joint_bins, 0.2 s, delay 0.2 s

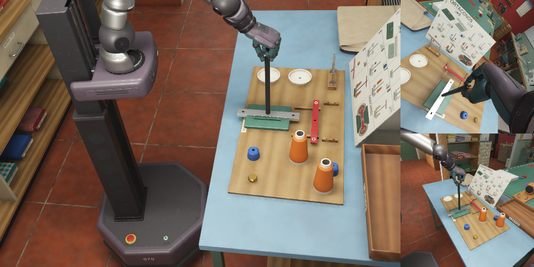R joints -25 17 -47 110 45 28 -45, 530 -94 273, -1 1 -100, 99 -11 -1, 2, tips 14 34 124, 16 59 126, 7 44 64, -10 41 57, -21 41 52. Torso joints 774. Base. Camera 465 -1248 1186, -10 68 -73, 99 3 -11

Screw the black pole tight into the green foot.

102 177 88 118 128 160 207 0 128 128 128 128 128 128 128 128 128 127 130 127 128 128 128 128 128 128 128
